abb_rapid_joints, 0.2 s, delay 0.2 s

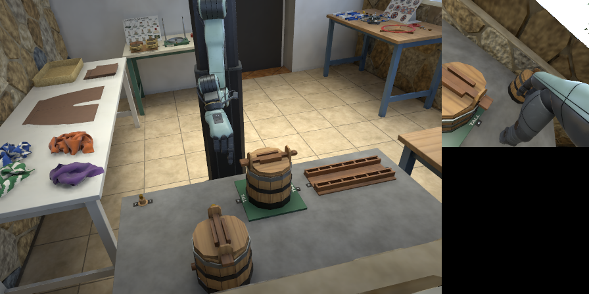R joints 7 7 122 10 -94 -12, 572 0 265, -1 1 -100, 98 17 0, 64, tips 20 1 149, 20 116 150, 8 52 90, -13 48 80. Torso joints 759. Base. Camera 1534 -12 935, -83 -1 -56, 5 100 -8
MoveAbsJ [6.6,7.5,122.1,10.2,-94.0,-12.3], vmax, fine, tool0;
g_MoveTo 63.9;
Set_thumb [19.5,1.2,148.8];
Set_index [19.6,116.3,149.8];
Set_middle [7.9,52.1,89.5];
Set_ring [-13.4,48.3,79.8];
Set_torso [759.4];
Set_base [0.0,0.0,0.0];

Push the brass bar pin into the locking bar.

MoveAbsJ [18.1,4.4,117.3,14.1,-87.4,-25.9], vmax, fine, tool0;
g_MoveTo 40.0;
Set_thumb [19.5,18.7,148.8];
Set_index [19.7,99.7,149.8];
Set_middle [7.9,52.1,89.4];
Set_ring [-13.4,48.3,79.9];
